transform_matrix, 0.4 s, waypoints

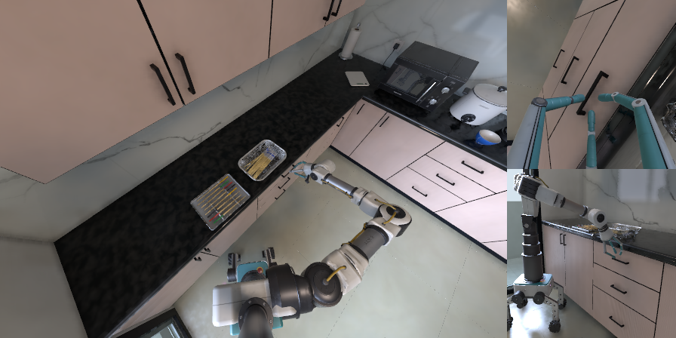R 669 -365 119, 44 34 -83, 66 50 56, 31, tips 0 -22 199, 19 11 200, -19 11 200. Base. Camera 123 -18 1162, 49 -5 -87, -12 -99 -1
matrix: -0.608 0.660 0.441 0.669 0.794 0.502 0.343 -0.365 0.005 0.558 -0.830 0.119; gripper: 0.031; thumb: 0.000 -0.022 0.199; index: 0.019 0.011 0.200; middle: -0.019 0.011 0.200
base: 0.000 0.000 0.000

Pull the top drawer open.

matrix: -0.610 0.657 0.444 0.691 0.793 0.510 0.333 -0.345 -0.008 0.555 -0.832 0.066; gripper: 0.032; index: 0.020 0.011 0.199; middle: -0.020 0.011 0.199
